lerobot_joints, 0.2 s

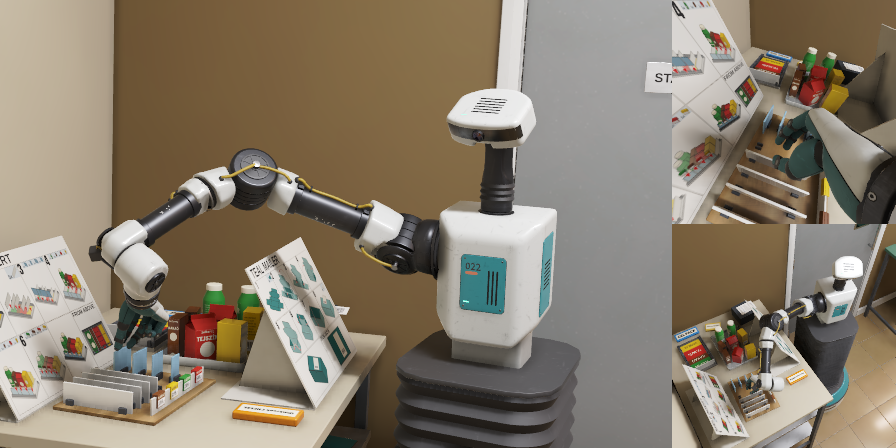R joints -36 124 67 -81 92 -11, 339 -637 972, 4 -42 -91, -99 -12 2, 15, tips 15 32 124, 24 62 126, 6 62 125, -10 41 66, -21 39 59. Torso joints 286. Base. Camera 1762 410 1470, -91 -39 -14, -40 91 5
{"j1.pos": -36.2, "j2.pos": 123.5, "j3.pos": 67.4, "j4.pos": -80.6, "j5.pos": 91.5, "j6.pos": -11.2, "grip.pos": 15, "thumb_x.pos": 15.4, "thumb_y.pos": 32.0, "thumb_z.pos": 124.4, "index_x.pos": 23.8, "index_y.pos": 61.8, "index_z.pos": 125.6, "middle_x.pos": 5.9, "middle_y.pos": 61.6, "middle_z.pos": 125.2, "ring_x.pos": -10.1, "ring_y.pos": 40.5, "ring_z.pos": 66.2, "little_x.pos": -21.1, "little_y.pos": 39.5, "little_z.pos": 59.5, "t1.pos": 285.6, "forward.pos": 0.0, "left.pos": 0.0, "turn_left.pos": 0.0}

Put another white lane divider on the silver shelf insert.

{"j1.pos": -36.4, "j2.pos": 123.7, "j3.pos": 67.3, "j4.pos": -80.3, "j5.pos": 91.4, "j6.pos": -11.2, "grip.pos": 15, "thumb_x.pos": 15.4, "thumb_y.pos": 32.1, "thumb_z.pos": 124.3, "index_x.pos": 23.7, "index_y.pos": 62.0, "index_z.pos": 125.7, "middle_x.pos": 5.9, "middle_y.pos": 61.5, "middle_z.pos": 125.1, "ring_x.pos": -10.2, "ring_y.pos": 40.2, "ring_z.pos": 65.4, "little_x.pos": -20.8, "little_y.pos": 39.6, "little_z.pos": 59.6, "t1.pos": 285.6, "forward.pos": -0.1, "left.pos": 0.0, "turn_left.pos": -0.1}
